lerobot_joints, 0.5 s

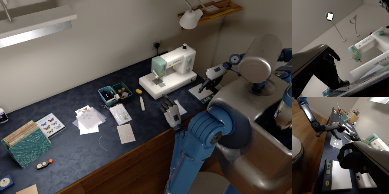R joints 61 85 -84 122 105 -38 -48, 510 -345 114, 4 7 -100, 36 93 8, 0, tips 46 110 134, 41 156 173, 8 57 91, -14 53 84, -31 54 77. L joints -4 16 -47 100 58 55 -59, 607 4 80, 99 -7 -16, -16 -1 -99, 66, tips 22 -7 175, 21 -127 178, 9 -62 105, -14 -58 93, -31 -56 85. Torso joints 380. Camera -285 831 1328, 57 -42 -70, -57 -82 3
{"right_j1.pos": 60.8, "right_j2.pos": 85.0, "right_j3.pos": -84.3, "right_j4.pos": 122.4, "right_j5.pos": 105.4, "right_j6.pos": -37.9, "right_j7.pos": -47.9, "right_grip.pos": 0, "right_thumb_x.pos": 46.5, "right_thumb_y.pos": 110.5, "right_thumb_z.pos": 134.0, "right_index_x.pos": 40.6, "right_index_y.pos": 155.8, "right_index_z.pos": 172.6, "right_middle_x.pos": 7.5, "right_middle_y.pos": 57.1, "right_middle_z.pos": 91.1, "right_ring_x.pos": -14.0, "right_ring_y.pos": 53.2, "right_ring_z.pos": 83.7, "right_little_x.pos": -31.1, "right_little_y.pos": 53.7, "right_little_z.pos": 77.4, "left_j1.pos": -4.4, "left_j2.pos": 16.1, "left_j3.pos": -47.5, "left_j4.pos": 99.6, "left_j5.pos": 57.6, "left_j6.pos": 54.8, "left_j7.pos": -58.7, "left_grip.pos": 48, "left_thumb_x.pos": 21.9, "left_thumb_y.pos": -6.9, "left_thumb_z.pos": 174.7, "left_index_x.pos": 21.4, "left_index_y.pos": -126.8, "left_index_z.pos": 178.0, "left_middle_x.pos": 9.0, "left_middle_y.pos": -61.7, "left_middle_z.pos": 105.3, "left_ring_x.pos": -14.4, "left_ring_y.pos": -57.6, "left_ring_z.pos": 93.4, "left_little_x.pos": -30.7, "left_little_y.pos": -55.8, "left_little_z.pos": 84.6, "t1.pos": 380.1}

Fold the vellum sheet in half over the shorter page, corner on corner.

{"right_j1.pos": 60.8, "right_j2.pos": 85.1, "right_j3.pos": -84.3, "right_j4.pos": 122.5, "right_j5.pos": 105.4, "right_j6.pos": -37.9, "right_j7.pos": -47.9, "right_grip.pos": 0, "right_thumb_x.pos": 47.3, "right_thumb_y.pos": 110.9, "right_thumb_z.pos": 133.8, "right_index_x.pos": 41.2, "right_index_y.pos": 155.1, "right_index_z.pos": 172.8, "right_middle_x.pos": 7.5, "right_middle_y.pos": 57.1, "right_middle_z.pos": 91.0, "right_ring_x.pos": -14.1, "right_ring_y.pos": 53.6, "right_ring_z.pos": 83.3, "right_little_x.pos": -30.8, "right_little_y.pos": 53.7, "right_little_z.pos": 77.4, "left_j1.pos": -4.5, "left_j2.pos": 16.1, "left_j3.pos": -47.1, "left_j4.pos": 100.9, "left_j5.pos": 57.4, "left_j6.pos": 54.2, "left_j7.pos": -59.6, "left_grip.pos": 57, "left_thumb_x.pos": 18.3, "left_thumb_y.pos": 4.7, "left_thumb_z.pos": 172.7, "left_index_x.pos": 21.5, "left_index_y.pos": -127.4, "left_index_z.pos": 177.9, "left_middle_x.pos": 9.0, "left_middle_y.pos": -61.6, "left_middle_z.pos": 105.3, "left_ring_x.pos": -14.4, "left_ring_y.pos": -57.6, "left_ring_z.pos": 93.5, "left_little_x.pos": -30.4, "left_little_y.pos": -55.8, "left_little_z.pos": 84.7, "t1.pos": 379.7}
